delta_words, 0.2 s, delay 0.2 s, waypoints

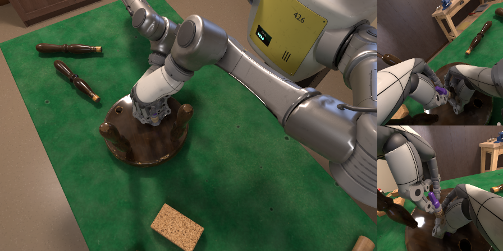R -69 598 330, 31 64 -70, -91 0 -41, 7, tips 17 35 122, 19 67 124, 7 48 68, -11 46 60. L -69 543 333, 0 100 0, 91 0 41, 8, tips 16 -34 134, 17 -69 135, 6 -47 80, -11 -43 71. Camera 640, 3 88 47, 100 -4 0

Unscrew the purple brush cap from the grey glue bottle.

R down 9 near 1 tipaway 0 close 7t504532484i506469480m500500500r500500500 L left 1 near 1 tipaway 0 close 8t500494498i500507498m500500499r500499500
